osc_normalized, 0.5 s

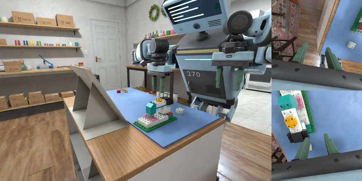R 522 -9 138, 1 0 -100, -2 -100 0, 40. L 452 270 189, 0 0 -100, -3 -100 0, 49. Base. Camera 1020 448 304, -60 -77 -24, -78 62 -2

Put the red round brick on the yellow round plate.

[-0.102, -0.723, -0.095, 0.002, 0.005, 0.042, 0.16, 0.000, 0.000, 0.000, 0.000, 0.000, 0.000, 0.10, 0.000, 0.000, 0.000]
